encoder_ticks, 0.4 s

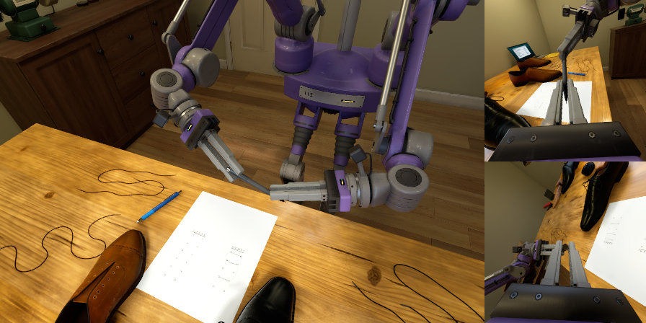R joints 11 40 117 70 74 150, 643 -89 182, 38 83 -39, 29 -51 -81, 13. L joints 4 51 130 86 75 76, 624 -7 136, 31 -94 -12, -95 -30 -13, 9. Torso joints 280. Camera 975 98 575, -64 -33 -69, -41 91 -5
2169,2506,3376,2839,2890,3750,13,2091,2632,3531,3021,2898,2909,9,280

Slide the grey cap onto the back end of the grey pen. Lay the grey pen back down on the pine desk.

2169,2508,3369,2834,2896,3752,48,2086,2634,3530,3030,2894,2909,4,280
